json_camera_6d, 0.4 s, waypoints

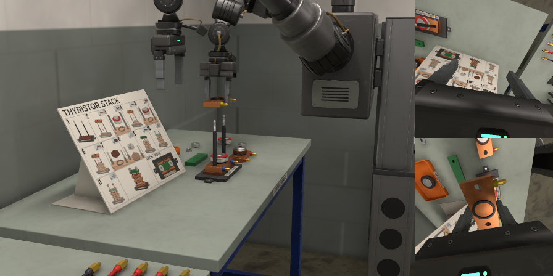R 33 -125 1723, -3 99 12, 94 7 -33, 54. L -96 -144 1367, 1 98 22, -32 21 -92, 110. Base. Camera 487, 0 -98 -22
{"right": {"position": [0.033, -0.125, 1.723], "rotation": [0.335, -0.101, 0.937, 0.942, 0.068, -0.329], "gripper": 0.054}, "left": {"position": [-0.096, -0.144, 1.367], "rotation": [0.948, 0.064, -0.312, -0.319, 0.209, -0.924], "gripper": 0.110}, "base": [0.000, 0.000, 0.000]}

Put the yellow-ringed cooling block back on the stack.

{"right": {"position": [0.038, -0.094, 1.668], "rotation": [0.334, -0.098, 0.937, 0.942, 0.069, -0.328], "gripper": 0.044}, "left": {"position": [-0.095, -0.143, 1.367], "rotation": [0.948, 0.065, -0.312, -0.319, 0.209, -0.924], "gripper": 0.110}, "base": [0.000, 0.000, 0.000]}
